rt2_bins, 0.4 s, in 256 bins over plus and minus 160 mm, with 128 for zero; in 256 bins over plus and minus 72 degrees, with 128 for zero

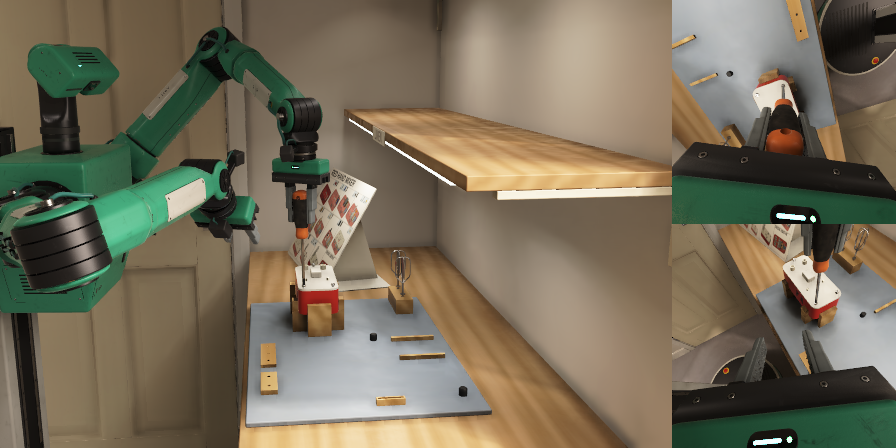R 419 -97 253, 20 74 -64, 96 -27 -1, 46. L 531 19 266, 0 1 -100, -91 42 0, 33. Base. Camera 595 -1499 577, 0 98 -21, 100 -1 -1

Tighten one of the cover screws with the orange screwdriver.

0 128 128 128 128 128 128 148 129 129 125 127 129 52 202 128 128 128
